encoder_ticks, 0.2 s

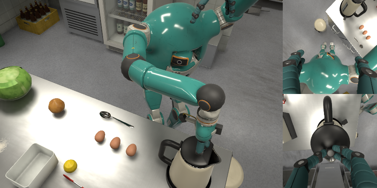R joints 119 52 -73 55 -80 99 76, 644 -208 1073, 8 8 -99, -70 72 0, 15, tips 0 -16 146, 12 14 146, -12 17 147. L joints 166 37 -78 68 -38 115 -9, 303 -32 1331, 0 0 -100, 0 -100 0, 126, tips 0 75 145, 12 -74 147, -12 -74 147. Torso joints 424. Camera 930 -532 1745, -63 24 -74, 34 94 1
3406,2643,1219,2669,1137,3170,2917,15,0,-16,146,12,14,146,-12,17,147,3932,2472,1159,2818,1617,3358,1944,126,0,75,145,12,-74,147,-12,-74,147,424

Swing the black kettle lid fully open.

3400,2710,1249,2752,1154,3143,2943,0,0,-8,143,12,11,145,-12,10,145,3932,2472,1159,2819,1617,3357,1944,126,0,75,145,12,-74,147,-12,-74,147,424
